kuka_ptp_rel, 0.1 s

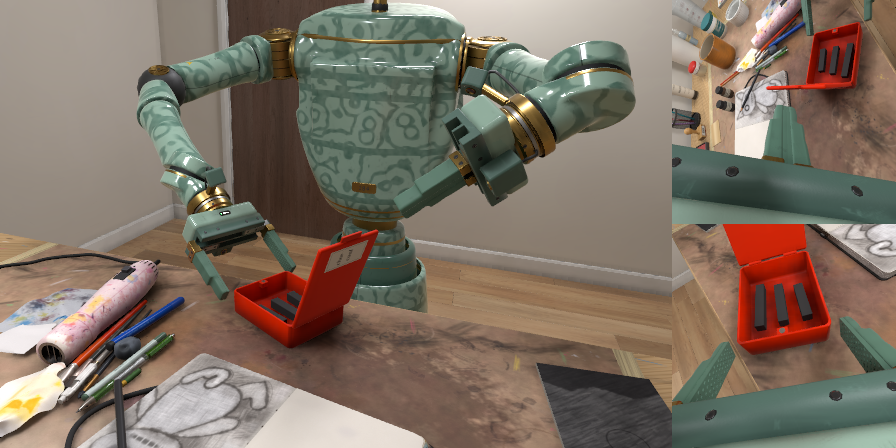R joints 90 31 -103 78 132 -18 133, 651 -41 35, 39 75 -54, 89 -46 -1, 110. L joints 95 30 -69 44 144 -83 78, 728 179 200, 24 -76 -60, -63 35 -69, 0. Torso joints 212. Camera 1214 240 349, -90 -26 -34, -29 96 4

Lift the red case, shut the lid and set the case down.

R: PTP_REL {A1 -0.93, A2 -0.82, A3 0.75, A4 -1.31, A5 0.14, A6 -0.35, A7 -0.68}
